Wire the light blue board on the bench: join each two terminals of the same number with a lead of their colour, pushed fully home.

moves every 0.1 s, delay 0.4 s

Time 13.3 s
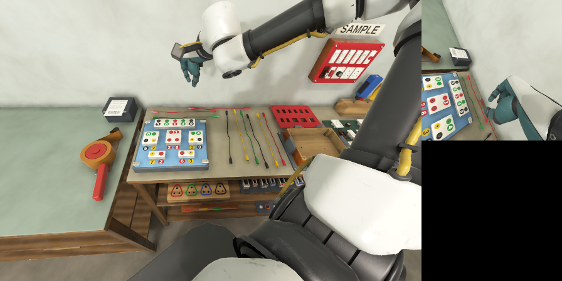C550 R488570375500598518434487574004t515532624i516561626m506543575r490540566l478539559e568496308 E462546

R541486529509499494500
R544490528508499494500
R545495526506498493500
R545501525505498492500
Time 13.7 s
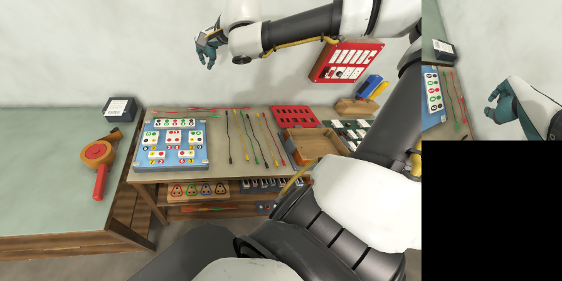C550 R501562390504595532432479570004t515532624i516561626m506543575r490540566l478539559e580505309 E462546

R543507522504497492500
R541513519502496492500
R538519516501495492500
R533524514500494492500
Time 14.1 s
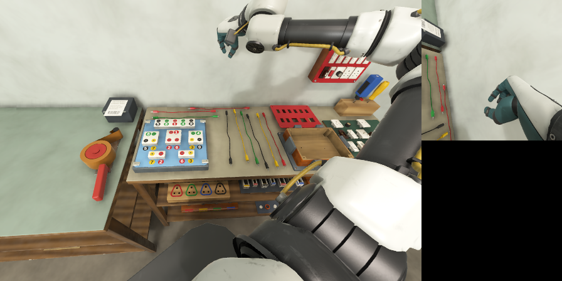C550 R520558403511590542429477566004t515532624i516561626m506543575r490540566l478539559e590520310 E462546

R527528512499492492500
R521532510498491492500
R515534507498490493500
R509535504498488495500e487552508
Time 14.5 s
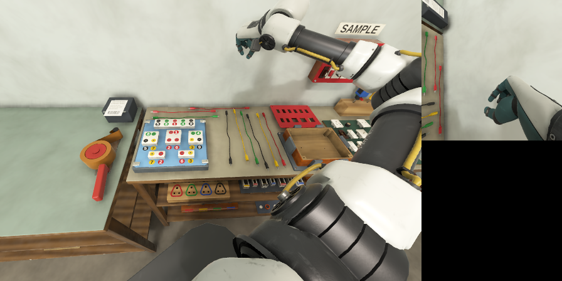C550 R538563412518587546423483561004t515532624i516561626m506543575r490540566l478539559e595539312 E462546

R502537503497486496500
R494539502497485496500
R491536500498485496500
R487533498499485498500
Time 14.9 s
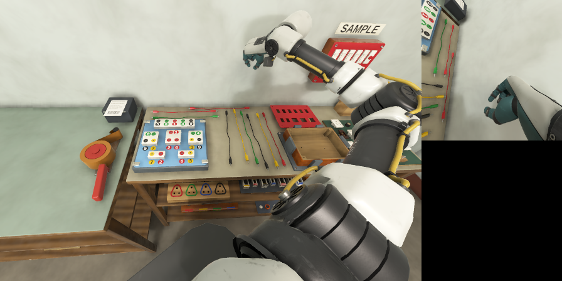C550 R547577417521586546414493551004t515532624i516561626m506543575r490540566l478539559e595550313 E462546

R483530498499485499500
R482527497500486499500
R480524497500486499500
R480521496500487500500
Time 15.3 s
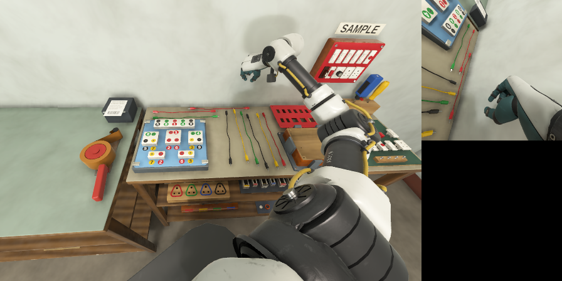C550 R546594418516587547405500533004t515532624i516561626m506543575r490540566l478539559e588571317 E462546

R480517496501488500500
R483514495501490500500
R486511496501492501500
R488507496500494501500
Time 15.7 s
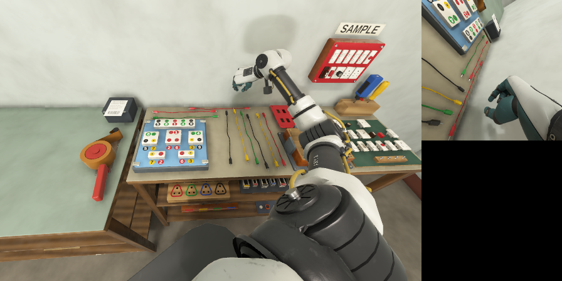C550 R539606418507587548401501512004t515532624i516561626m506543575r490540566l478539559e580581319 E462546

R491504497500495500500
R495502497
R498500498
hold
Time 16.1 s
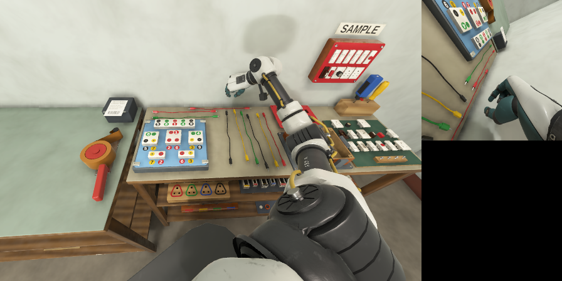C550 R531614417499587550400500497004t515532624i516561626m506543575r490540566l478539559e574586321 E462546

hold
hold
hold
R500497499
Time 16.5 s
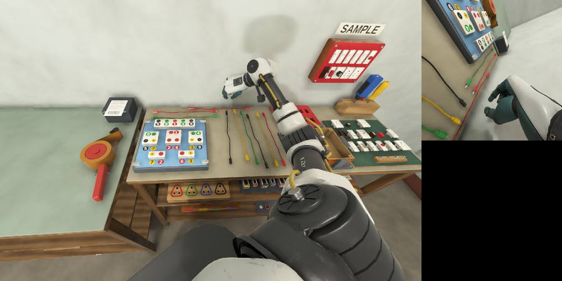C550 R528616416496587549400500492004t515532624i516561626m506543575r490540566l478539559e572588321 E462546

hold
R500497498
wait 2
R500509498502501500500
R500521498504502500500
R500531497506504501500
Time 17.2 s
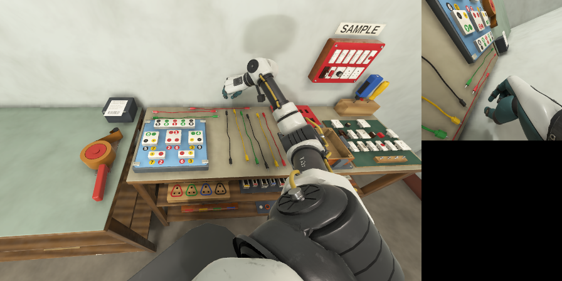C550 R528615416497587549400500492004t515532624i516561626m506543575r490540566l478539559e572588321 E462546

R499534497509506501500
R499531497507504501500
R499524498504502500500
R499512499
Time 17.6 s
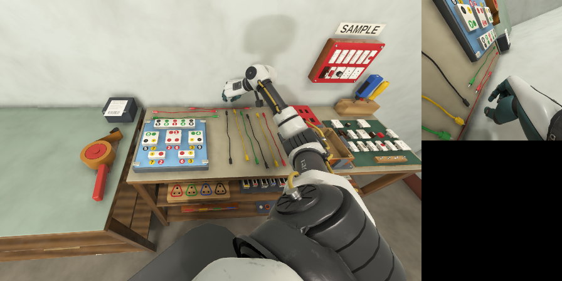C550 R528621416497585553400500494004t515532624i516561626m506543575r490540566l478539559e573589319 E462546

R499503498
R500498498
hold
hold
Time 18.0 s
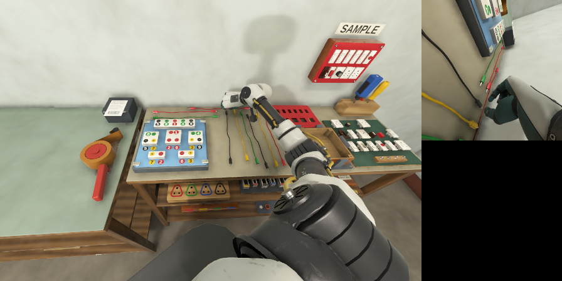C550 R528634416500581559400500500004t515532624i516561626m506543575r490540566l478539559e575595314 E462546

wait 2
R500501496507500501500
R500505492514500502500
R501507489517500502500
R500507490518500502500
R499507491518500502500
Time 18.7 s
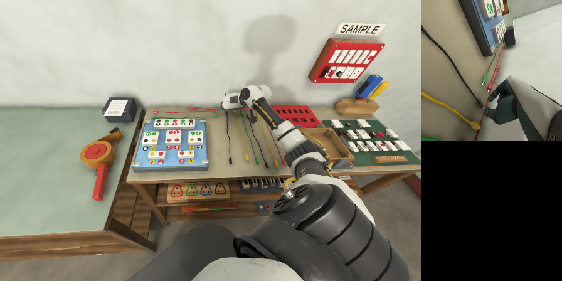C550 R528634416500580559400500500004t515532624i516561626m506543575r490540566l478539559e575596314 E462546

R499508491516500502500t500502500i500499500
R499508493510500501500t500506499i500495499m500500498r500500498l501500499
R499508497t500501500i500499500m500500499r499500500l501500500
R499506499t500501500
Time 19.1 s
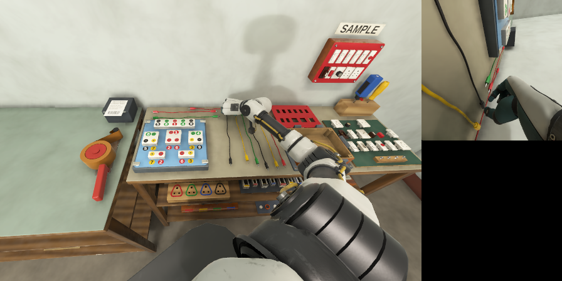C550 R528637414498565576400497500004t515532624i516561626m506543575r490540566l478539559e584596306 E462546

R499503499t500499500i500501500m500500501r500500501l500500501
R500500498
R500499498
hold
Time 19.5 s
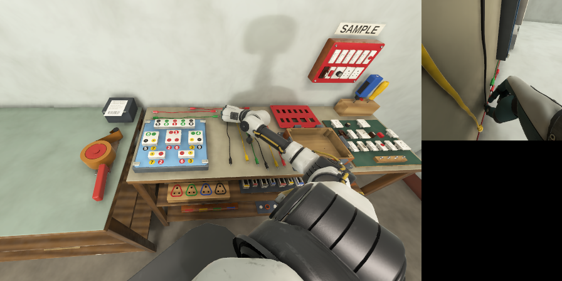C550 R528640412497553585400496499000t515536624i516558625m506543573r490540565l479539559e586599301 E462546

hold
Rt501501500i500499500
Rt501504499i500496499m500500497r500500497l500500498
R499499500
R499499503t501504499m500500497r500500497l501500497
